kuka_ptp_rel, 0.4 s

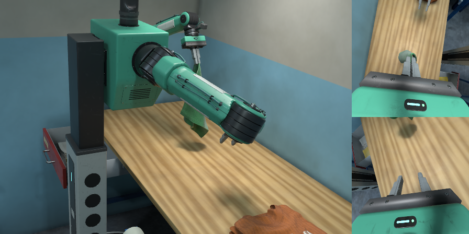R joints 47 79 -73 125 103 -48 -40, 397 -255 1007, -1 64 -77, 94 -26 -22, 42. L joints 73 50 -55 126 102 -85 -16, 450 125 1240, 0 -50 -87, -100 0 0, 3. Torso joints 781. Base. Camera -517 -1455 1696, 45 81 -37, 89 -46 6

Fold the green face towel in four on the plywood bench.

L: PTP_REL {A1 -0.11, A2 0.04, A3 -0.03, A4 -0.17, A5 -0.07, A6 0.02, A7 -0.25}
L: GRIP(0.5)
